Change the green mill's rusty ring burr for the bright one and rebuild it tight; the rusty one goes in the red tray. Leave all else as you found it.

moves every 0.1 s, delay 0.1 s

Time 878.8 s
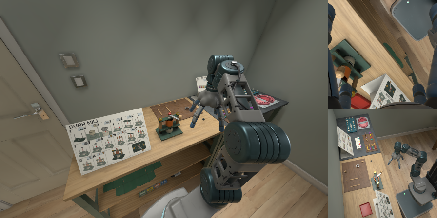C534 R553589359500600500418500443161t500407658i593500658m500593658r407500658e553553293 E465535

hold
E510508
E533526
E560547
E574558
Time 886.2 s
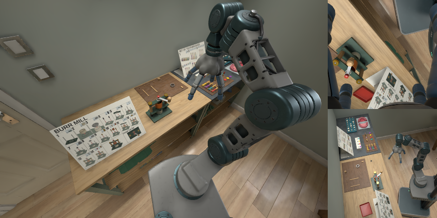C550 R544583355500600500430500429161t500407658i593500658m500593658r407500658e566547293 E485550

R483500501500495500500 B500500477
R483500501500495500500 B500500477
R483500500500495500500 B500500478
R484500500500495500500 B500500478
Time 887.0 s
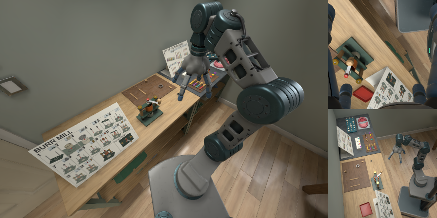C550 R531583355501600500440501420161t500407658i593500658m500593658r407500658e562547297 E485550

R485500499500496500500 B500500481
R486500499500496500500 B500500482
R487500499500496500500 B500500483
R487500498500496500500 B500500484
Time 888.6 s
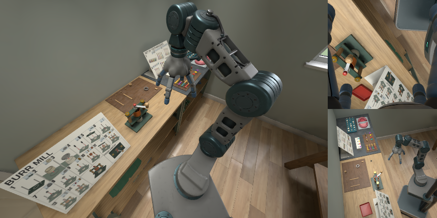C550 R512583353500600500456500410161t500407658i593500658m500593658r407500658e556547304 E485550

R496500499500499500500 B500500497
R497500499 B500500497
R498500499500499500500
R498500500
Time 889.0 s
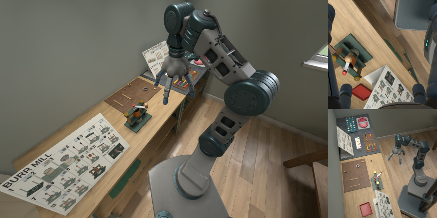C550 R511583352500600500457500410161t500407658i593500658m500593658r407500658e556547304 E485550

R498500500500499500500
hold
hold
hold
B500500498
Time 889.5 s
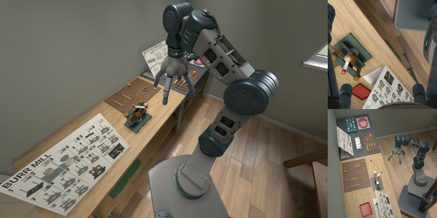C550 R511583352500600500458500409161t500407658i593500658m500593658r407500658e556547304 E485550

B500500491
B501500481
B501500470
B501500460
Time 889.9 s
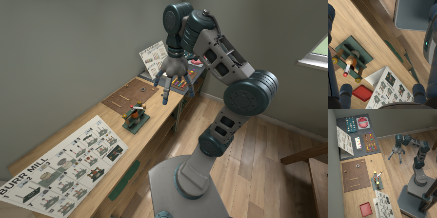C550 R511583352500600500458500409161t500407658i593500658m500593658r407500658e555547305 E485550

R501500500 B501500451
B501500443
B502500436
B502500431
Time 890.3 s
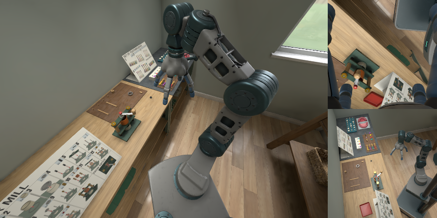C550 R511583352500600500458500409161t500407658i593500658m500593658r407500658e556547304 E485550

B502500426
B502500423
R501500500 B502500420
B502500420
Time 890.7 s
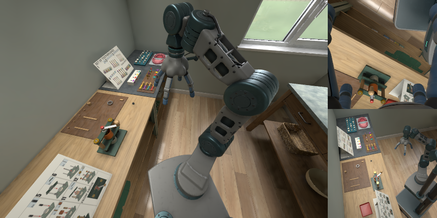C550 R511583352500600500458500409161t500407658i593500658m500593658r407500658e556547304 E485550

B502500421
B502500423
B502500427
B502500432
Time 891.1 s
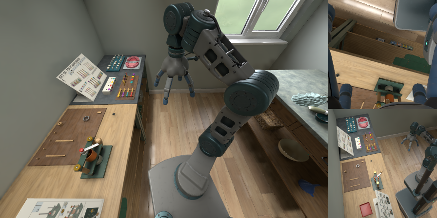C550 R511583352500600500458500409161t500407658i593500658m500593658r407500658e556547304 E485550

B502500439
B502500446
R499500500 B501500454
B501500464
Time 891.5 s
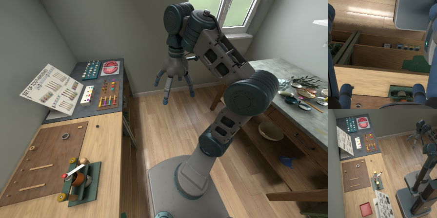C550 R511583352500600500458500409161t500407658i593500658m500593658r407500658e555547304 E485550

B501500474
B500500485
R499500499 B501500494
B510500500
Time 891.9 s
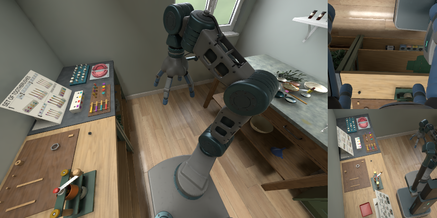C550 R511583352500600500458500409161t500407658i593500658m500593658r407500658e555547304 E485550

B525500501
R499501504 B540500500
B550500500
B553500500
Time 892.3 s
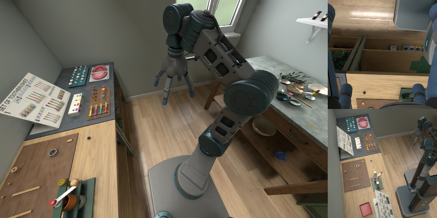C550 R511583352500600500458500409161t500407658i593500658m500593658r407500658e556547304 E485550

B549500500
B539500500
B525500500
B510500501
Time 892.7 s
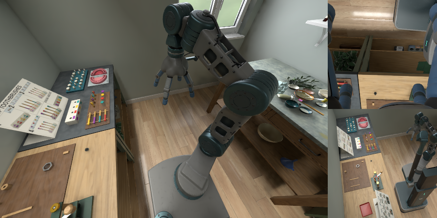C550 R511584352500600500458500409161t500407658i593500658m500593658r407500658e556547304 E485550

B502500506
B500500514
B501500523
B502500532
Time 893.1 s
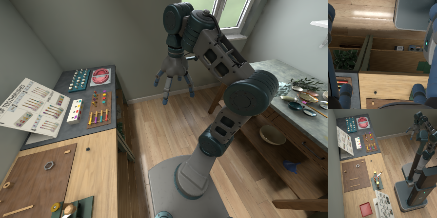C550 R511583352500600500458500409161t500407658i593500658m500593658r407500658e556547304 E485550

R499500500 B502500540
R499500500 B503500547
B504500553
B504500559
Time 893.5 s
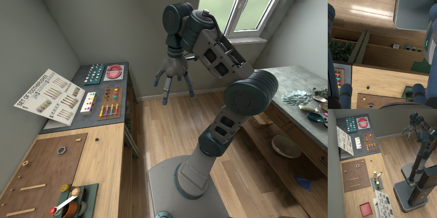C550 R510583352500600500458500409161t500407658i593500658m500593658r407500658e555547304 E485550

B504500565
B505500570
R499500500 B505500574
B505500578
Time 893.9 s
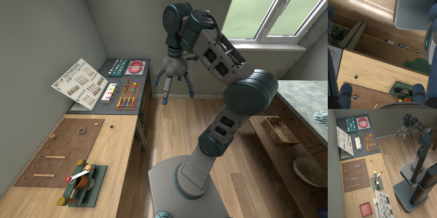C550 R510583352500600500458500409161t500407658i593500658m500593658r407500658e557547304 E485550

B506500581
B506500582
B506500583
B506500583
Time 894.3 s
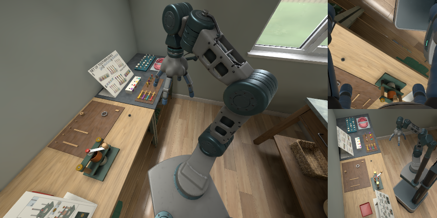C550 R510583352500600500458500409161t500407658i593500658m500593658r407500658e555547304 E485550

B506500582
B505500579
B505500577
B505500573
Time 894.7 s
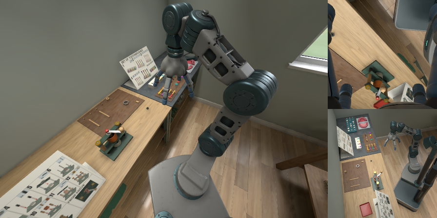C550 R510583352500600500458500409161t500407658i593500658m500593658r407500658e555547305 E485550

B505500568
B505500562
B504500557
B504500550
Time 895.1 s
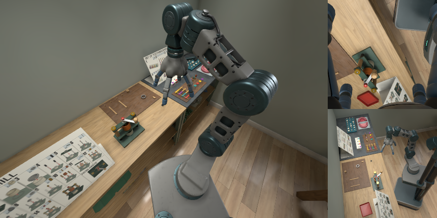C550 R510583352500600500458500409161t500407658i593500658m500593658r407500658e555547304 E485550

B503500542
R501500500 B503500534
B502500526
B501500518
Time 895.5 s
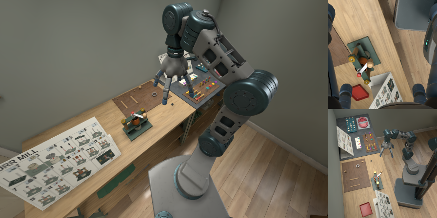C550 R510583352500600500458500409161t500407658i593500658m500593658r407500658e556547304 E485550

R501500500 B501500509
B502500506
B504500515
B508500532
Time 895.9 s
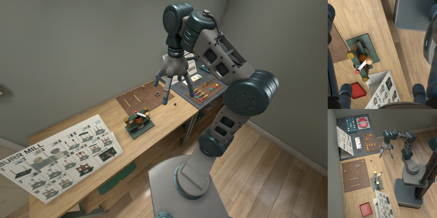C550 R511583352500600500458500409161t500407658i593500658m500593658r407500658e555547304 E485550

R498500500 B512501548
B515501559
B518501566
B519501569
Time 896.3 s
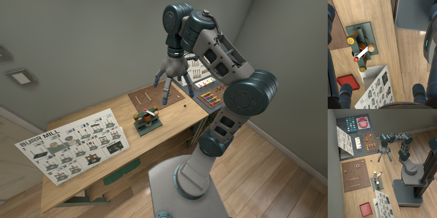C550 R510583352500600500458500409161t500407658i593500658m500593658r407500658e555547304 E485550

B518501569
B516501563
B513501552
B510501537
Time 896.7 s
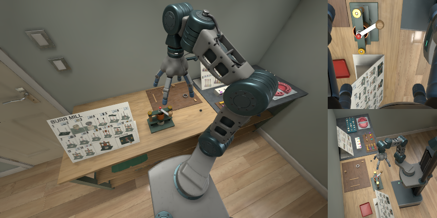C550 R510583352500600500458500409161t500407658i593500658m500593658r407500658e556547304 E485550

B506500520
hold
R502500500
R501500500
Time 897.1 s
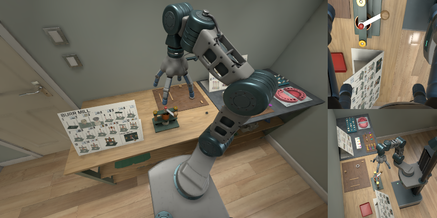C550 R511583352500600500458500409161t500407658i593500658m500593658r407500658e555547304 E485550

hold
hold
hold
R497502508500518500500t500504500i496500500m500496500r504500500
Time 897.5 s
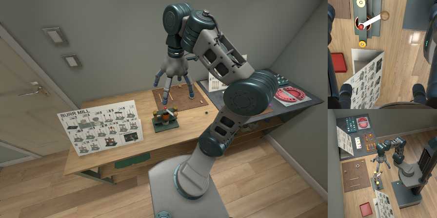C550 R511583352500600500458500409161t500407658i593500658m500593658r407500658e556547304 E485550

R493504516500536500500t500512500i488500500m500488500r512500500
R490509520500547500500t500512500
R491513519500551500500t500511499i489500499m500489499r511500499
R493517517500553500500t500511499i489500499m500489499r511500499
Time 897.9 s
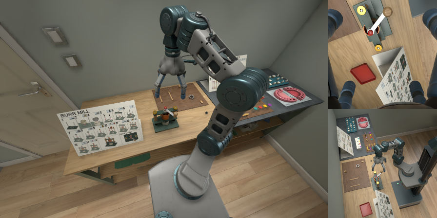C550 R508586358500600500418500443144t500419658i582500658m500582658r418500658e552547308 E485550

R494521514501553500500t500512500i489500500m500489500r511500500
R495523511501553500500t500513500i488500500m500488500r512500500
R496524509501553500500t500513500i488500500m500488500r512500500
R496524508500553500500t500512500i488500500m500488500r512500500
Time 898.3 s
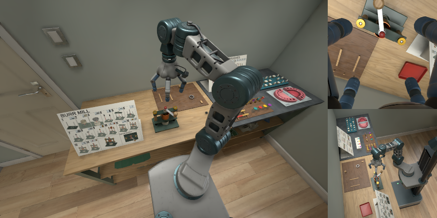C550 R505596365501600500404501527111t500437657i567500657m500567657r433500657e549548311 E485550

R497525506500553501500t500512500i488500500m500488500r512500500
R498526505500553501500t500512500i488500500m500488500r512500500e502501501
R499525503501553500500t500512500i488500500m500488500r512500500e503502502
R499525503500553500500t500512500i488500500m500488500r512500500e502501502
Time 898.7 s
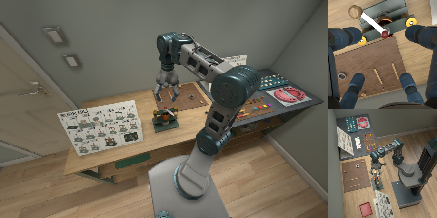C550 R504607367500600500451500587081t500452657i552500658m500552658r448500658e549548312 E485550

R499526502500552500500t500505500i488500500m500488500r512500500e501501501
R499526502500553501500t500504500i495500500m500495500r505500500
R500526501501553501500t500502500i495500500m500495500r505500500
R500525500501551500500t500504499i494500498m500494498r506500498
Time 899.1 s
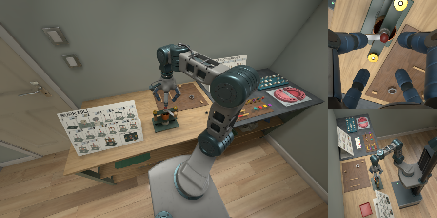C550 R503618368500600500526500596064t500460657i543500658m500543658r457500658e549548312 E485550

R499522500500546500500t500513496i481500494m500481494r519500494
R500513500500528501500t500504499i494500499m500494499r506500499
R501504500500510501500t500496502i504500502m500504502r496500502
R501500500
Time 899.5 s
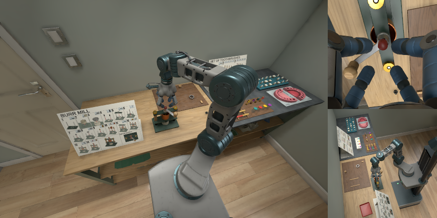C550 R503625368500600500565500576050t500465656i534500656m500534656r466500656e548548313 E485550

R499500501500500500500
hold
R500501499t500506500i495500500m500495500r505500500
R501508497500502500500i495500500m500495500r505500500
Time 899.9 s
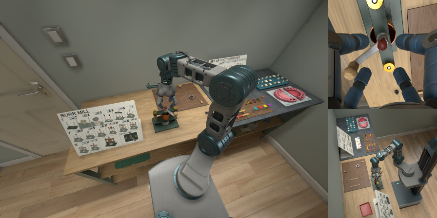C550 R503625368500600500565500576057t500462658i538500658m500538658r462500658e548548313 E485550

R501515497500504500500t500506500i495500500m500495500r505500500
R500520498500504500500t500506500i495500500m500495500r505500500
R500521499500503500500t500506500i495500500m500495500r505500500
R500518499500502500500t500506500i495500500m500495500r505500500
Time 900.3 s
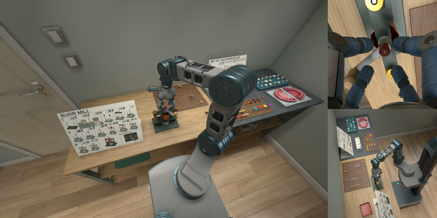C550 R504631367500600500569500573044t500470658i532500657m500532657r468500657e548549313 E485550

R500514500t500506500i495500500m500495500r505500500
R500508500t500506500i495500500m500495500r505500500
Rt500506499i495500500m500495500
Rt500506500i495500500m500495500r503500501
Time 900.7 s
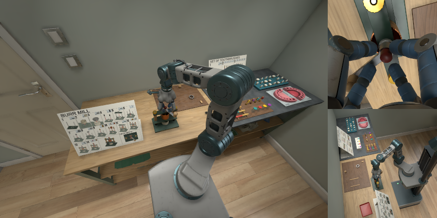C550 R504635367501600499570500572028t500478658i526500658m500526657r473500657e547549315 E485550

Rt500505500i499500500m500495500r503500501
Rt500505500i501500500m500495500r504500501
Rt500506500m500495500r505500500
Rt500506500i500500499m500495500r500500501
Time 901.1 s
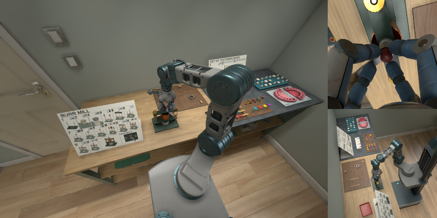C550 R504635367501600499570500572016t500485658i527500658m500520658r474500657e547549315 E485550

Rt500501500m500495500r499500500
Rm500495500
Rm500495500
Rt500502499m500499500
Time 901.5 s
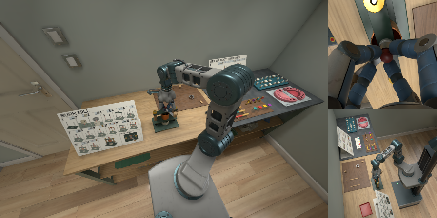C550 R504635367501600499569500572011t500485658i527500657m500515658r473500657e547549315 E485550

Rt500514493i482500492m500483490r517500493
Rt500525485i466500480m500467476r533500482
Rt500530478i456500469m500458464r542500471
Rr527500480
Ri457500469r519500486
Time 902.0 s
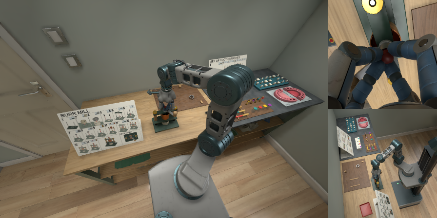C550 R504636367500600500569500572004t500490656i524500656m500512656r494500647e547549314 E485550

Rt500527481m500460466r519500485
hold
hold
Rt500525483r483500508
Rr484500508
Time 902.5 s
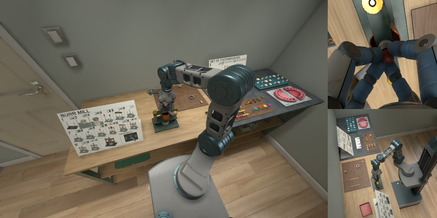C550 R503636367500600500569500572003t500490656i524500656m500512656r493500648e547549314 E485550

Rr484500507
Rr484500505
Rr482500506
Rr482500506
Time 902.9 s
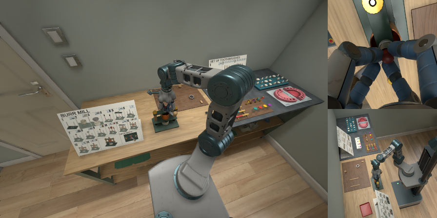C550 R504636367500600500569500572004t500490656i524500656m500512656r480500653e547549314 E485550

Rr482500506
hold
hold
Rr493500498
Rr493500498
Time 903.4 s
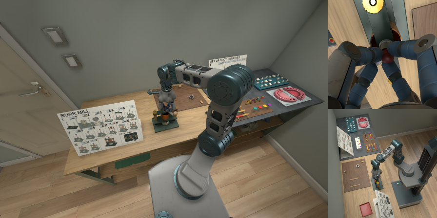C550 R504636367501600500569500572004t500490656i524500656m500512656r475500654e547549315 E485550

Rr493500498
Rr492500499
Rr494500501
Rr498500502
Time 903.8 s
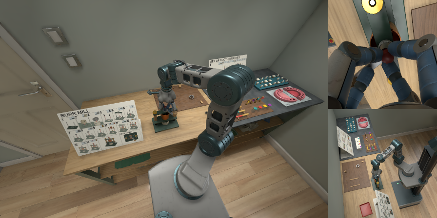C550 R503636367500600500569500572003t500490656i524500656m500512656r466500652e547549314 E485550

hold
hold
Rr503500500
Rr505500500
Rr506500500
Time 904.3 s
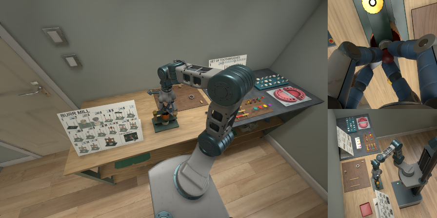C550 R504636367500600500569500572003t500490656i524500656m500512656r466500653e547549314 E485550

Rr505500501
R500502500r503500501
R500501500503500503500r499500501
R501500499505500505500
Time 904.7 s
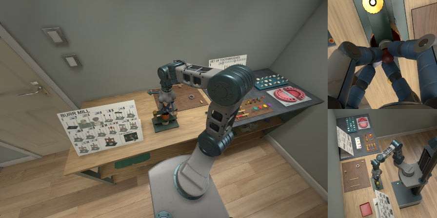C550 R504636367500600500569500572003t500490656i524500656m500512656r471500654e548549313 E485550

R501500499506500507500r495500500
R501499499506500507500r492500500
R501499499507500507500r490500500
R501499499506500506500r489500501
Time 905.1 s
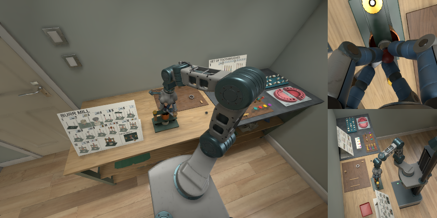C550 R504635366491599508570500572003t500490656i524500656m500512656r469500652e554548307 E485550

R500499500504500505500r489500503
Rr489500504
hold
hold
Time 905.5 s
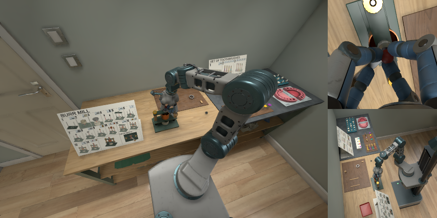C550 R504635366488599512570500572004t500489656i524500656m500512656r468500652e555548306 E485550

R499499502501500500500
R499498502499500499500
R498496502498500498500
R498495501497500496500r502500500
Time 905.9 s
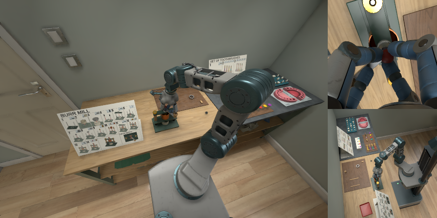C550 R504635366490599509570500572003t500490656i524500656m500512656r465500654e554548308 E485550

R499495501496500495500r506500499
R499496501495500495500r506500499
R500496500495500495500
R499497500496500496500m500461467
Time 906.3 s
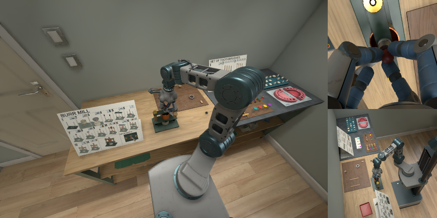C550 R504633366496600504570500572003t500490656i524500657m500512656r468500654e551548311 E485550

R499498500r499500500
R500499500499500499500
hold
hold
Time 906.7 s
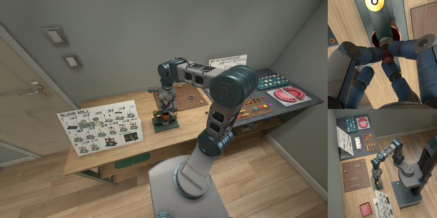C550 R504632366500600500570500572003t500490656i524500657m500512656r468500654e548548313 E485550

R499490501
R496481503
R483483513
R469492524
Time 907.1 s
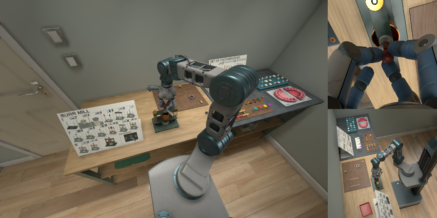C550 R502627368500600500570500572003t500490656i524500657m500512656r467500654e546549314 E485550

R461501532
R459506533
R460510532e464515533
R460515531e465518532
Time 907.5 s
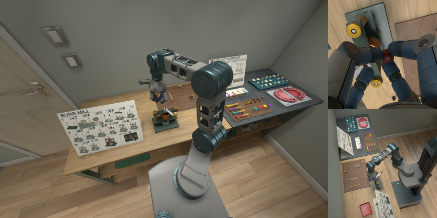C550 R486627380500600499570500572003t500490656i524500657m500512656r467500654e531553329 E485550

R462522530
R464527528
R468533525
R472539522
